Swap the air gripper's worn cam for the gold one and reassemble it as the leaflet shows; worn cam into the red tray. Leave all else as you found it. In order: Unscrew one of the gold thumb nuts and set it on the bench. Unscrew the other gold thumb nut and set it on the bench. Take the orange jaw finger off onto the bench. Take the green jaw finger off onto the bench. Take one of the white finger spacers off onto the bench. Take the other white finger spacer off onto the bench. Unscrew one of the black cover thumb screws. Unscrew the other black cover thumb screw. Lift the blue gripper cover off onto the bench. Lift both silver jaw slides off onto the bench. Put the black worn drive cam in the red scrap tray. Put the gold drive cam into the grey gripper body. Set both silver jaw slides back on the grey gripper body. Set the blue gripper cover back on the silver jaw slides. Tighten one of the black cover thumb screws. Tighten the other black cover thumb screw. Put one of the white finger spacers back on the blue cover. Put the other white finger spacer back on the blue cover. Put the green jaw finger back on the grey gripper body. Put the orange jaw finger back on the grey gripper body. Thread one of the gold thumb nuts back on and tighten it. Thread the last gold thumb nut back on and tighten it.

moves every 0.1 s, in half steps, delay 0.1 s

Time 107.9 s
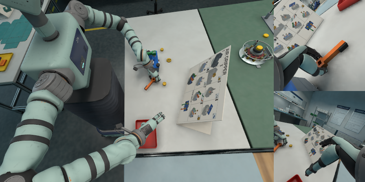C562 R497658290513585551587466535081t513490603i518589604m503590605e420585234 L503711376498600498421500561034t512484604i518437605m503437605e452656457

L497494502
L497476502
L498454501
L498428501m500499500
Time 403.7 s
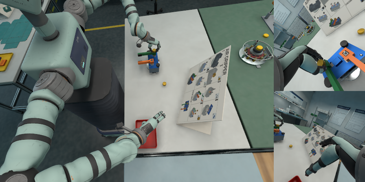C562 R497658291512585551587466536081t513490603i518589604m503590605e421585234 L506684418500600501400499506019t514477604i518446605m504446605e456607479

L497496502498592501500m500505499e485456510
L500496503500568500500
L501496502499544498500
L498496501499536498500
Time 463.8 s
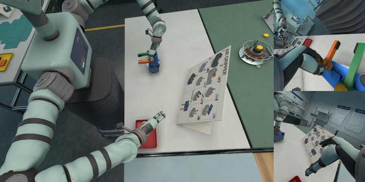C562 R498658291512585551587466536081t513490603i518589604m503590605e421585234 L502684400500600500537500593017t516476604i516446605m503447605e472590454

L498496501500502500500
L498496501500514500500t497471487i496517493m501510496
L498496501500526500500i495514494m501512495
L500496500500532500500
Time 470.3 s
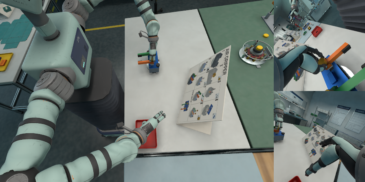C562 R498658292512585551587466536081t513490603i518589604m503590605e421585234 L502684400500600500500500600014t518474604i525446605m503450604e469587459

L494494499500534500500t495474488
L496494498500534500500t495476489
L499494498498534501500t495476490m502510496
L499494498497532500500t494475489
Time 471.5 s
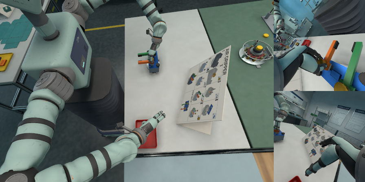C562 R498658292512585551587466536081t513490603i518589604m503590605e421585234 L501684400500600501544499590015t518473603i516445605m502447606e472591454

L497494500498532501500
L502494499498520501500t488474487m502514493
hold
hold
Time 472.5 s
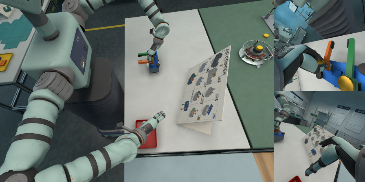C562 R498658291512585551587466536081t513490603i518589604m503590605e421585234 L501684400499600500559500581018t520475604i517444605m502444606e474593451

Lt497506500i500495500m500494499
L498496501t494513500i500487500m500489499
Lt493520500i501483500m501485499
Lt496517501i501485500m501486500
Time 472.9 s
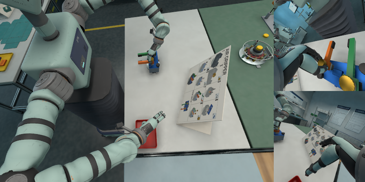C562 R498658291512585551587466536081t513490603i518589604m503590605e421585234 L502683400500600500559500581031t517481604i516438605m503438606e474593451

Lt498509500i501493500
Li501498500
L498494501
L498480501
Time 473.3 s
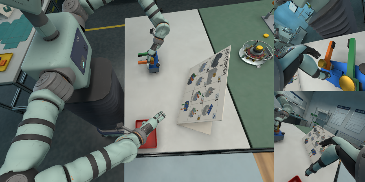C562 R498658291512585551587466536081t513490603i518589604m503590605e421585234 L501683400500600500559500581059t513497604i517425605m504425606e474593451

L496464505502498499500
L483452517500486500500
L470446531500470500500
L459442546500456500500
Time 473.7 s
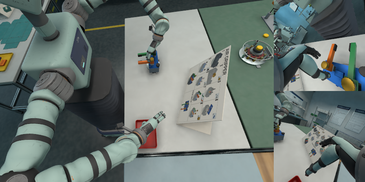C562 R498658291512585551587466536081t513490603i518589604m503590605e421585234 L500677401500600500555500584060t513497604i518425605m504424605e471587454

L452440556500448500500
L448438559498444501500e410452581
L450440557498444501500e399468582
L453444555501448502500e394478572
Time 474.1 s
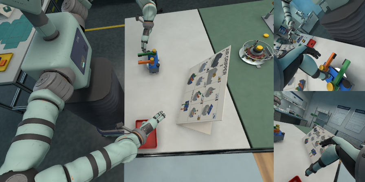C562 R497658291512585551587466536081t513490603i518589604m503590605e421585234 L491664412501600500519500598060t513497604i518425605m504424605e454574471

L458450547501452502500e400490559
L470470534500466500500e427500539
L481490521500480503500e462504519
L491498509500490503500e484504509
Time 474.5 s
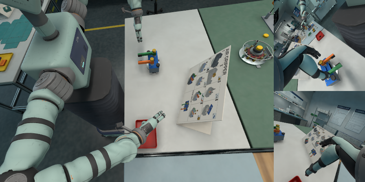C562 R497658292512585551587466536081t513490603i518589604m503590605e421585234 L482654422501600500484500599060t513497604i518425605m504424605e433571485

hold
L498498501
hold
hold
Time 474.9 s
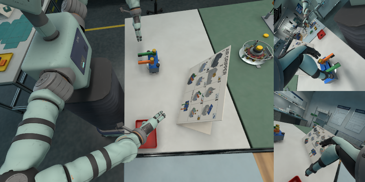C562 R498658291512585551587466536081t513490603i518589604m503590605e421585234 L481654424500600500480500598060t513497604i518425605m504424605e431572486

hold
hold
hold
hold
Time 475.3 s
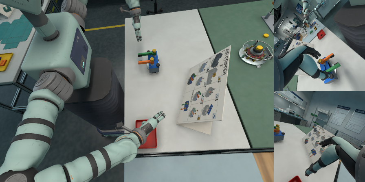C562 R497658292512585551587466536081t513490603i518589604m503590605e421585234 L481654424500600500480500598060t513497604i518425605m504424605e431572486

hold
hold
hold
hold
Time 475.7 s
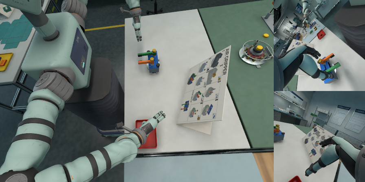C562 R498658292512585551587466536081t513490603i518589604m503590605e421585234 L481654424500600500480500598060t513497604i518425605m504424605e431572486

hold
hold
hold
hold
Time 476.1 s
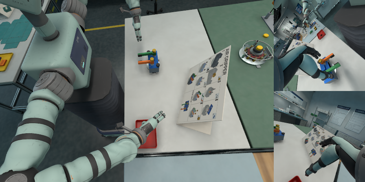C562 R498658292512585551587466536081t513490603i518589604m503590605e421585234 L481654424500600500480500598060t513497604i518425605m504424605e431572486

done
